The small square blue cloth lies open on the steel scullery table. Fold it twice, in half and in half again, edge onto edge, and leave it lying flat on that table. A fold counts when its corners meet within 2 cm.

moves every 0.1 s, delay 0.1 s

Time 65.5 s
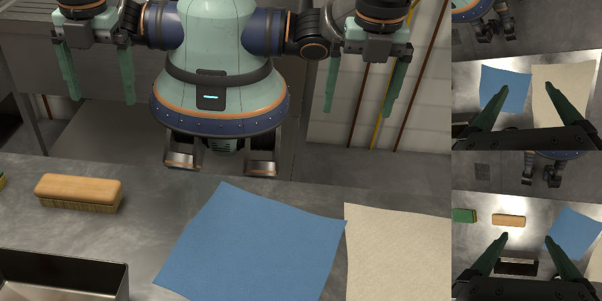C540 R451595391500600500599500487080e417549452 L552597389499600500599501488080e592556445

hold
R505506498501506498500 L498505496501496501500
R512514494503516495494 L495514489503489502494e497508486
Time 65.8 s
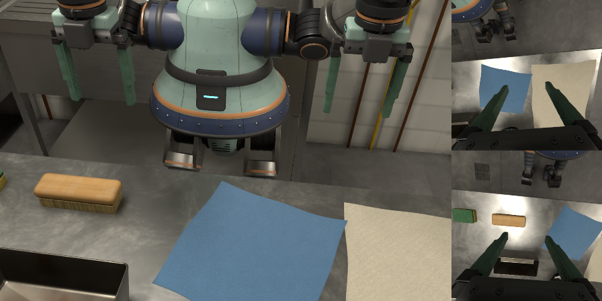C540 R452595391502600501599499483080e417550452 L552597388499600501600501490080e591556444

R519522490504525492500 L492522482505483502500e494511479
R524527488505530491496e499513485 L490526478506479503493e489510478
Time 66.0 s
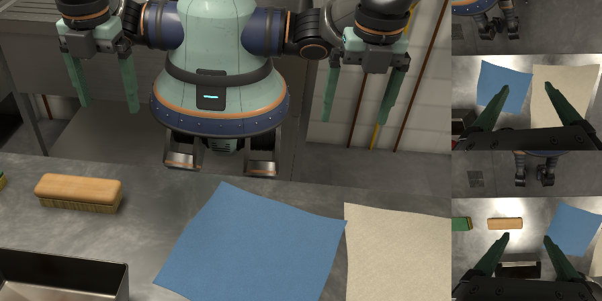C540 R456600389507600503594494466074e418551449 L550602385497600504600503503074e590559440

R526529488506533490500e496517483 L489527477505477503500e489512478
R525529488506533489497e493517485 L489528477505477503496e490516477
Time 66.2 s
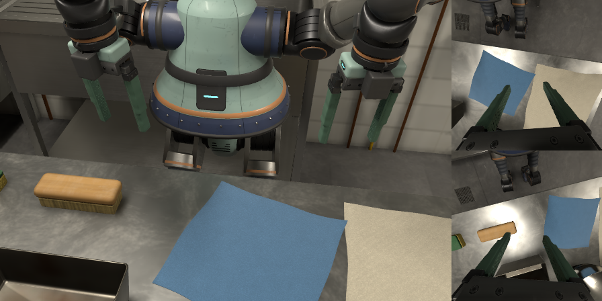C540 R461606386515599505582490443070e417555445 L548608380494600508598504520070e588561435

R526529488505534489500e493514489 L489529476506477504500
R526529488505534489496e496509493 L489528476506477504497
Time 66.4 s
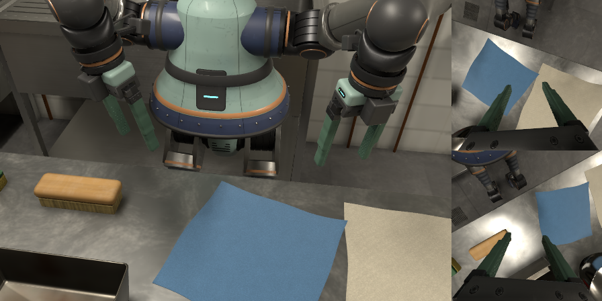C540 R467613384525597504564487424067e416558443 L546614374490599511593506537066e585565430

R526528488505534489500e497508494 L489528476505477503500e488517480
R526528488505533489497e494512492 L490528477505477503496e490520480
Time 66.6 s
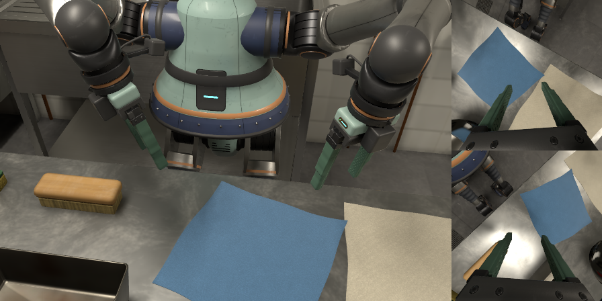C540 R473619381533594501541486410063e416560442 L543620369485598513584506553063e582568425

R525528487505533489500 L490528477506478503500e489522482
R525529487506534489497 L489528477506477504497e488522482
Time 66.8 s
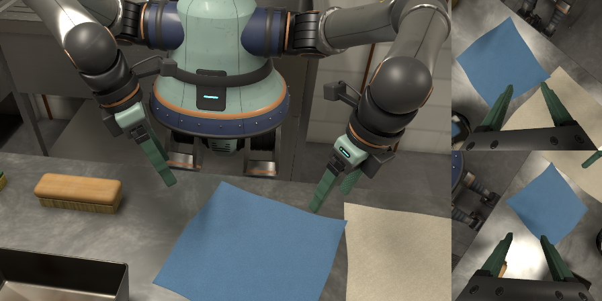C540 R479626378540592495516488402060e415562440 L541626364480597515574505567059e579573421

R525528488506533490500 L489528477505478503500e487522484
R525528489505532490500e504507493 L490527477505478503500
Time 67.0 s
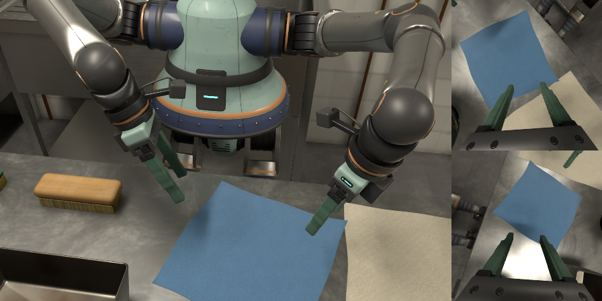C540 R484632376545589489491493401057e416563439 L539633359475596515561503579056e576578417

R521524490504528491500 L491523481504481503500
R515516492503521493500 L494517486503486502500
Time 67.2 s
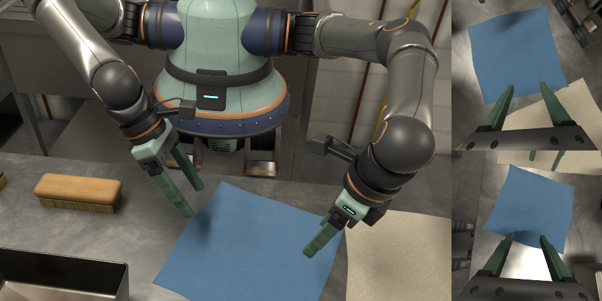C540 R489638373547586482469497405057e417565437 L537638354471595515548501588056e573582414

R510509496502512496500 L496510492502492501500
R504504498500505498497
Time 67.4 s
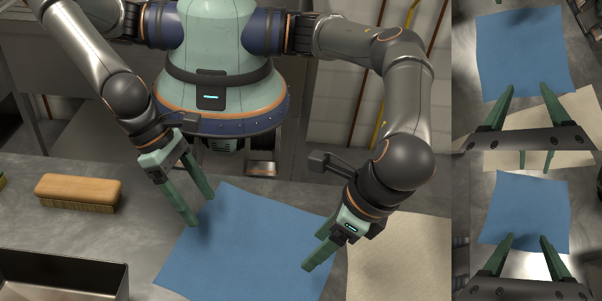C540 R492640372548585479459500409057e419564437 L536640352469594515542500591056e571585412

R500501499500501500497
hold
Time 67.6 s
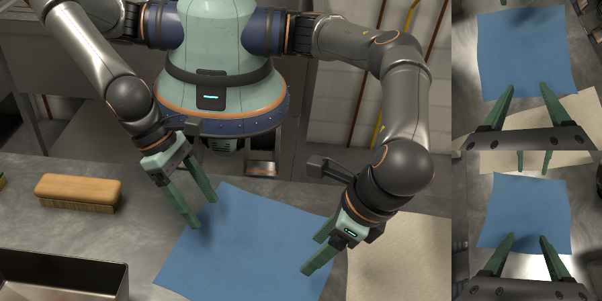C540 R492640372548585478458500409054e419564437 L535641352469594515542500591056e571585412

hold
hold
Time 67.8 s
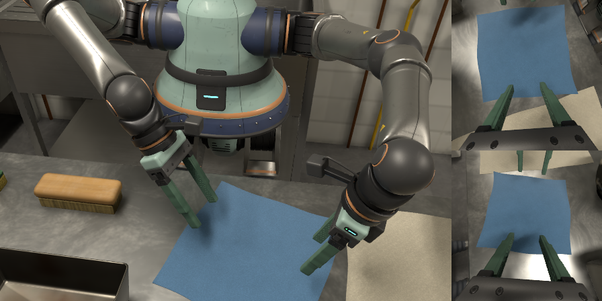C540 R492640372548585478458500409054e419564437 L536641352469594515542500591056e571585412

R499501500 L500501500
R500507500 L500507499500499500500
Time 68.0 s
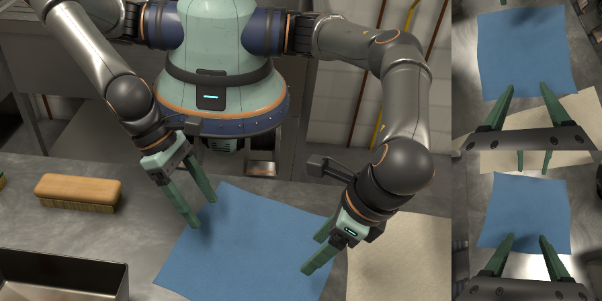C540 R492640372548585478459500409054e419564437 L536641352469594514542500591056e571585412

R499515500500499500500 L500514499
R499520499 L500519499500499500500
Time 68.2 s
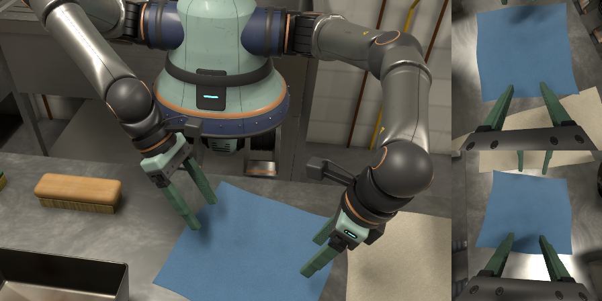C540 R492643372548585479459500409054e419566436 L536643352469594514541500591056e572586412

R499521499500499500500 L500520498
R500518500 L500517499
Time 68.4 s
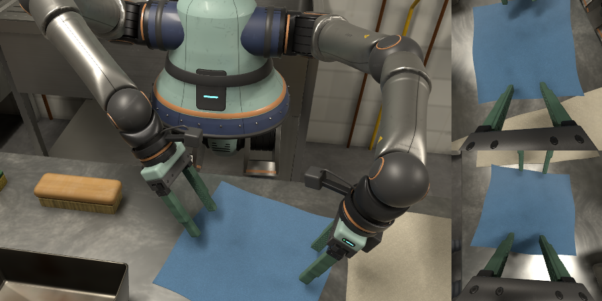C540 R491648372548585479460500408054e419568434 L536648351469594514541500591056e572588412

R500514500 L499513499
R500509500 L499509500
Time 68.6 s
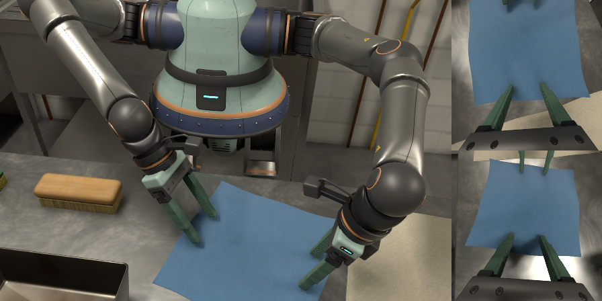C540 R491651372548585479460500408054e419570433 L535651351469594514541500591056e572589412

R500506500 L500507500500499500497
R500505500
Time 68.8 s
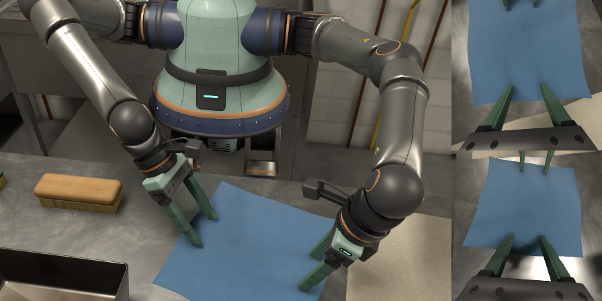C540 R491652372549585478460500408054e419570433 L535651351469594513540501592055e572589412

L500507500501500500490
hold
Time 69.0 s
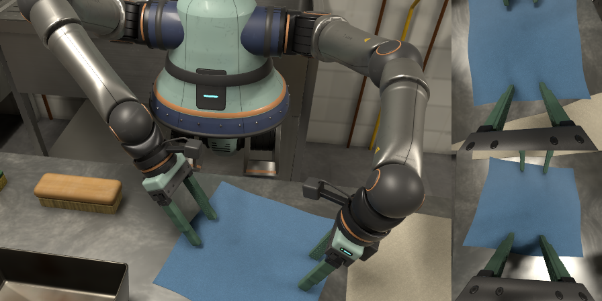C540 R491652372549585479460500408054e419570433 L535651351468594513540500592046e572589411

L500507500500500500509
hold
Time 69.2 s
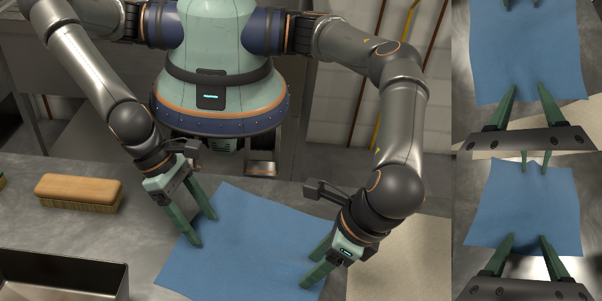C540 R491652372549585479460500408054e419570433 L535651351468594513540501592050e573589412

hold
hold
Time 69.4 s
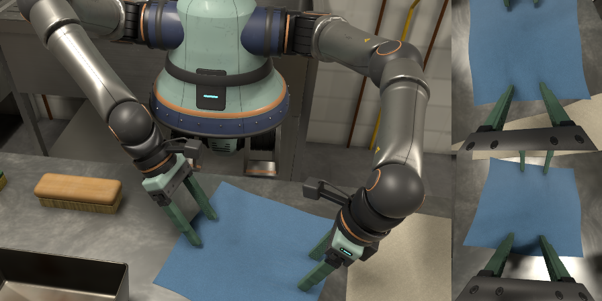C540 R491652372549585479460500408054e419570433 L535651351468594513540501592054e573589412

R500504500500500501491 L501505500500501499490
R500503500500500501490 L501503500500501499490
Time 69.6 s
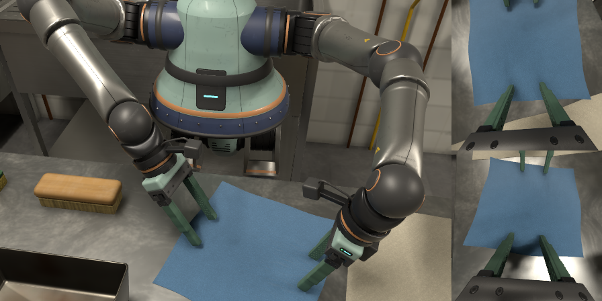C540 R491652372549585479460500408053e419570433 L535651351469594513540500592052e572589412

R500503500501499502490 L501503500500500499490
R500503500501499502490 L500503500500500499490
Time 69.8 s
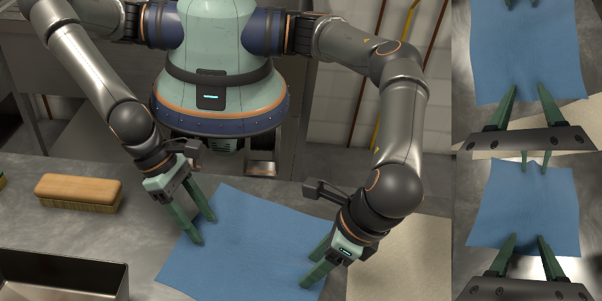C540 R491652372548585479460500408044e419570433 L535651351469594513540500592042e572589412

L500502500500500499500
R499503500500500501490 L500502500500500499491
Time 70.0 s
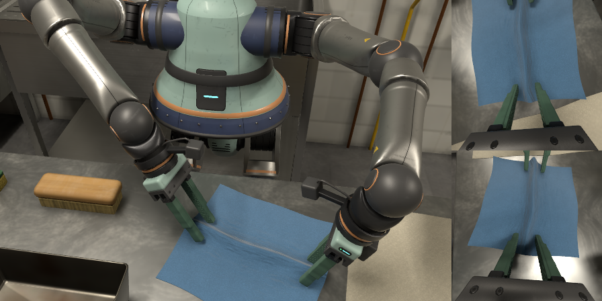C540 R491652372548585480460500408035e419570433 L535651351470594513540500592035e572589412

hold
R500503500500500502495 L501502500500500499495
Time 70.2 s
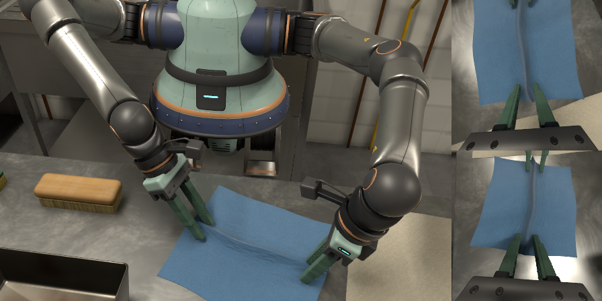C540 R491652372548585479460500408025e420570433 L535651351470594513540500592026e572589412

R500503500501500502500
R500503500501500501493 L501502500499500499493
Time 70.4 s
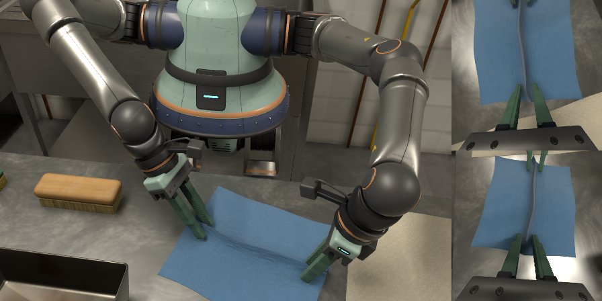C540 R491652372547586480460500408021e420570433 L535651351470595513540500592022e572589412

hold
R499502500501500501495 L501502500500500499494
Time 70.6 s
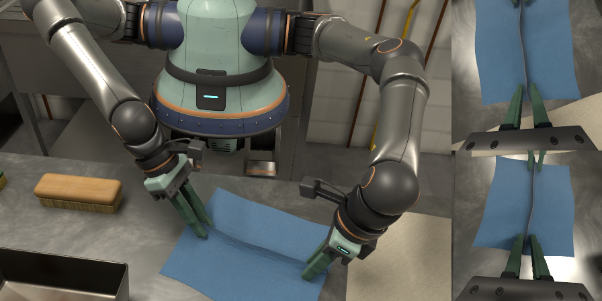C540 R491652372547586480460500408014e420570433 L535651351471595512540501592015e573588412

R499502500501500502500
R500502500501500502496 L500502499500500498497
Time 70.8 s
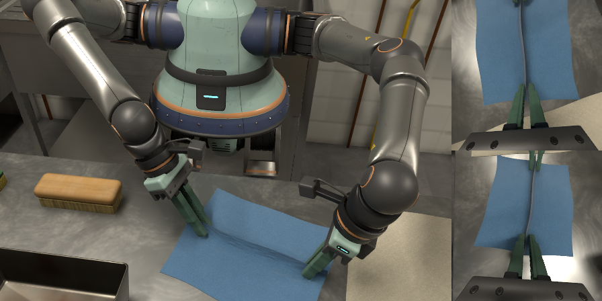C540 R491652372546587480460500408009e421570433 L535651351471595512540501592008e573588412

hold
R500502500500501501504 L500502500500500499504
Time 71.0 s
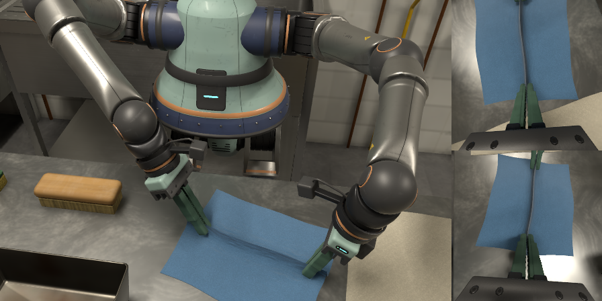C540 R491652372545587481461500408003e421570433 L535651351473595512540500592003e572588412

hold
R500502500500500500495 L501502500500500500495
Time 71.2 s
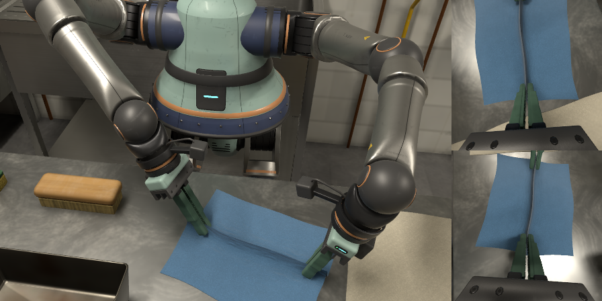C540 R491652372545587480460500408003e422569433 L535651351473595512540500592004e572588412

hold
hold
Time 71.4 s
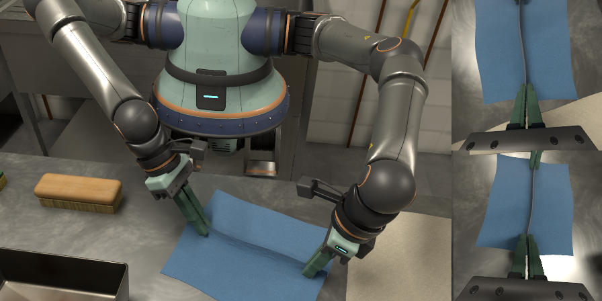C540 R491652372545587480460500408002e422569433 L535651351473595512540500592002e573588412

hold
hold
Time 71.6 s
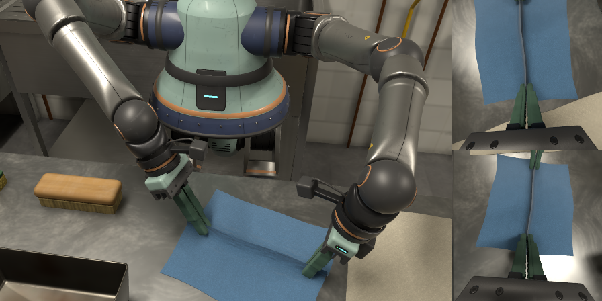C540 R491652372545587480460500408002e422569433 L535651351473595512540500592002e573588412

hold
R500500500 L500500500
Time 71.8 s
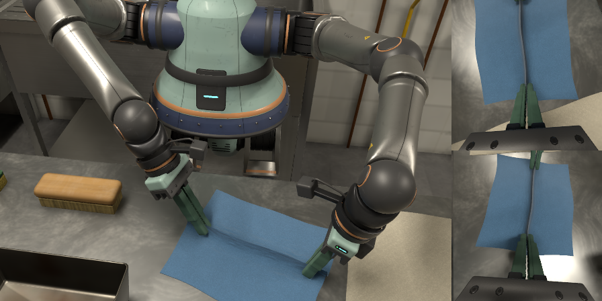C540 R491652372545587480460500408002e422569433 L535651351473595512540500592002e573588412

R499491498500499500500 L500491500500499501500
R498479496499498498500 L499479500500498502500
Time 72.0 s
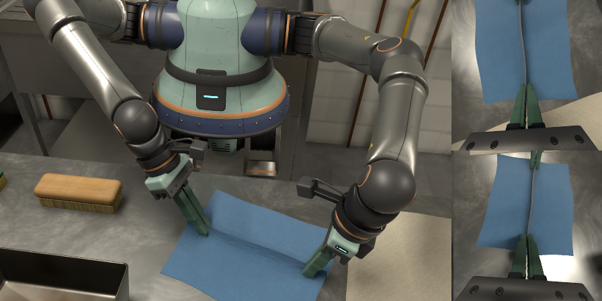C540 R491650372545587480461500408002e421569433 L535650351472595512540501592002e573587412

R496468494498497498500 L499468501500497503500
R495462491497496498500 L498462500500496503500
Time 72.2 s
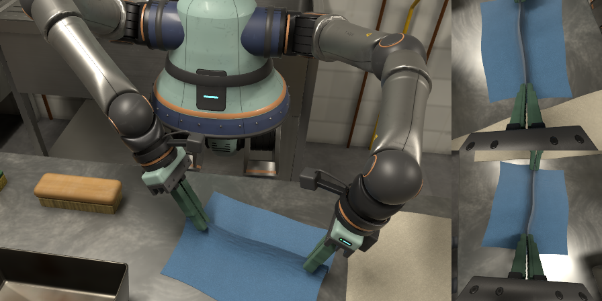C540 R490644370547586480462499407002e419568434 L535643351470595511538502593002e573585413

R493458487496494499500 L496458498498494503500
R489457484496492500500 L493457498497492502500
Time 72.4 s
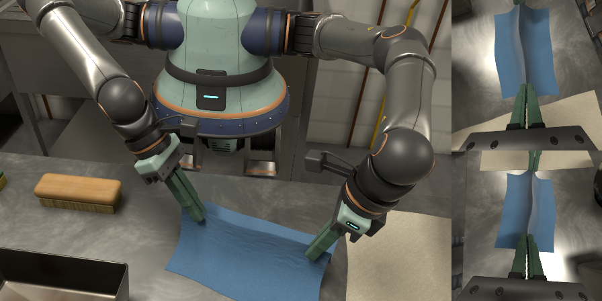C540 R489634367549585480466497406002e417567435 L534634351467594508534503594002e574581414

R487459479495489501500 L492459497495489502500
R486464475494487502500 L490464496494488502500
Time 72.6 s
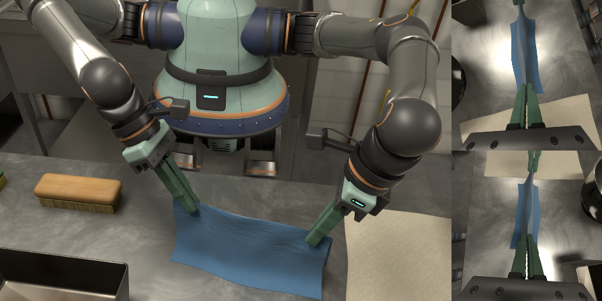C540 R486625363550584480474493404002e417568435 L532624351465594502526507596002e574577416

R487474478494489502500 L491474496494489502500
R490484483495492501500 L493483496496491501500
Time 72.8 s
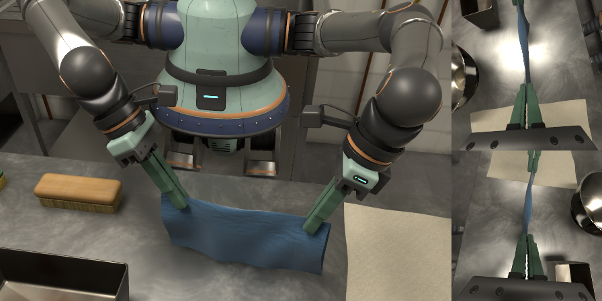C540 R483619358550584481483489402002e420570433 L530618350464593495518512598002e576574419

R495492490497495500500 L496492498498495501500
R499498496
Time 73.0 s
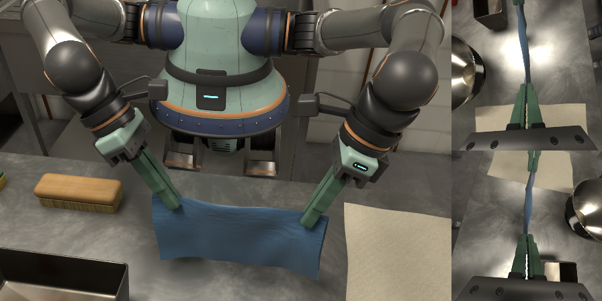C540 R482617356551584481487486402002e421572432 L529616349464593492513514598002e576572419

R500500499
hold
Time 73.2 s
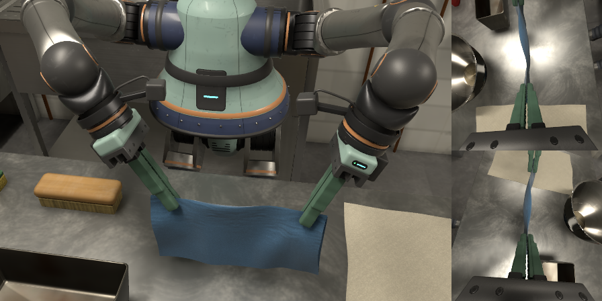C540 R482617356551584481487486402002e421572432 L529616349464593492513514598002e576572420

hold
hold
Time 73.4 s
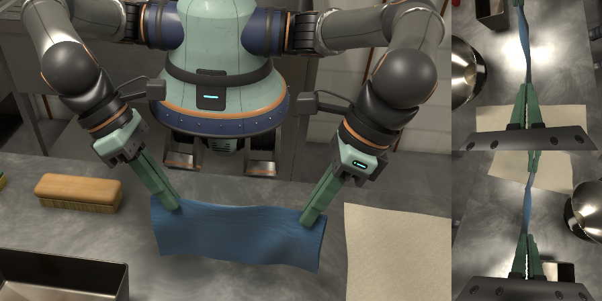C540 R482617355551584481487486402002e421572432 L529616349464593492513514598002e576572420

hold
hold
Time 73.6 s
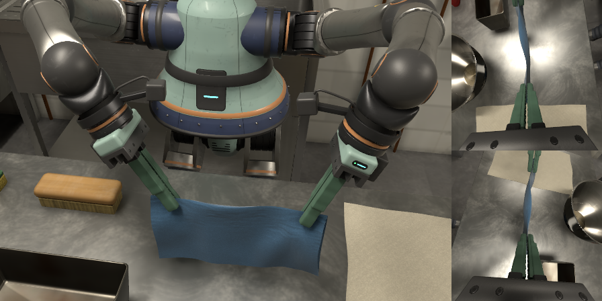C540 R482617356551584481487486402002e421572432 L529616349464593492513514598002e576572420

hold
hold
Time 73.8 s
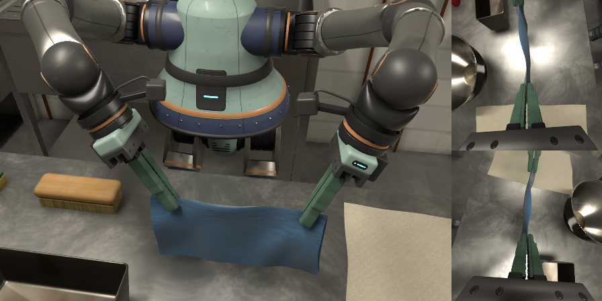C540 R482617356551584481487486402002e421572432 L529616349464593492513514598002e576572420

Re499503498
Re495509496
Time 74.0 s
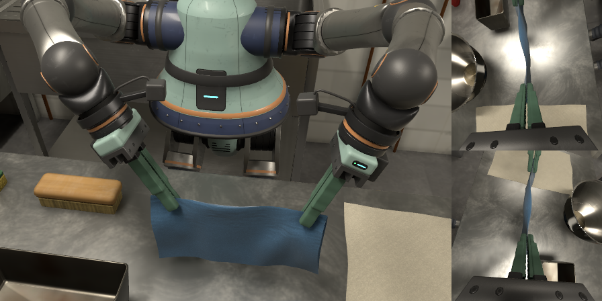C540 R482617356551584481487486402002e421572431 L529616349464593492513514598002e576572420

Re493514495
Re494515494 Le498496502
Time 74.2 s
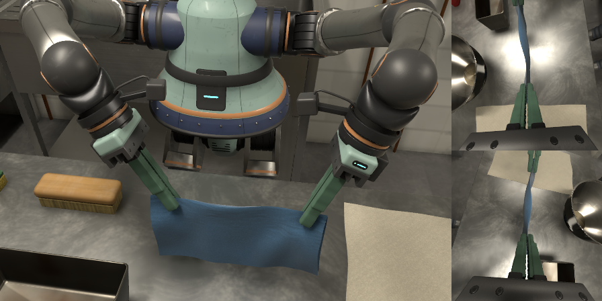C540 R482617356551584481487486402002e419575430 L529616349464593492513514598002e576573420

Re495515494
Re496516494
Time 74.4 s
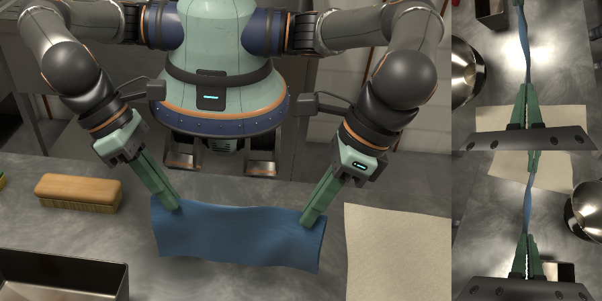C540 R481617356551584481487486402002e418578429 L529616349464593492513514598002e576571420

Re497517494
R501500500e499516494
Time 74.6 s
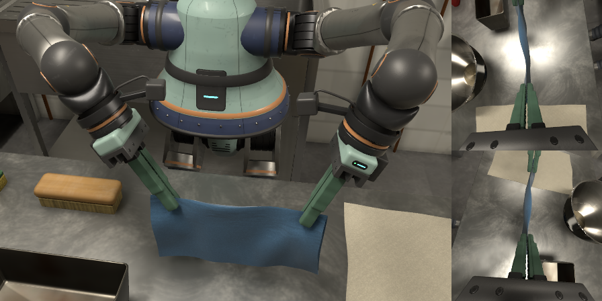C540 R481617355551584481487486402002e417582428 L529616349464593492513514598002e576572420

Re500515495
Re500516496
